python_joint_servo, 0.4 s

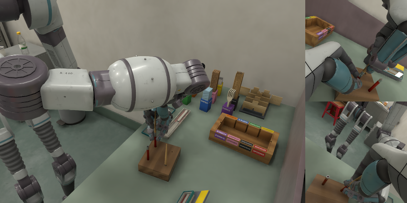R joints 91 -16 -93 51 109 -104 -122, 555 303 152, 0 0 -100, -98 -22 0, 0, tips 21 44 153, 24 68 155, 8 54 92. L joints -2 12 21 119 56 -50 31, 552 311 86, 44 -75 -50, -86 -50 0, 0, tips 22 -46 153, 25 -70 154, 9 -56 79. Torso joints 534. Camera 976 -158 706, -56 59 -58, 73 68 0
right.servo_j([1.585, -0.283, -1.617, 0.892, 1.910, -1.808, -2.136])
right.gripper.move(0.000)
right.move_thumb(0.021, 0.044, 0.153)
right.move_index(0.024, 0.068, 0.155)
right.move_middle(0.008, 0.054, 0.092)
left.servo_j([-0.042, 0.212, 0.362, 2.075, 0.969, -0.867, 0.536])
left.gripper.move(0.000)
left.move_thumb(0.022, -0.046, 0.153)
left.move_index(0.025, -0.070, 0.154)
left.move_middle(0.009, -0.056, 0.079)
torso.move(0.534)

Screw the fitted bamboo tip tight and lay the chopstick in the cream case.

right.servo_j([1.548, -0.109, -1.552, 1.102, 1.948, -1.475, -1.580])
right.move_thumb(0.023, 0.056, 0.150)
right.move_index(0.026, 0.057, 0.151)
right.move_middle(0.009, 0.054, 0.085)
left.servo_j([-0.044, 0.212, 0.361, 2.074, 0.969, -0.867, 0.535])
left.move_thumb(0.025, -0.058, 0.150)
left.move_index(0.027, -0.059, 0.150)
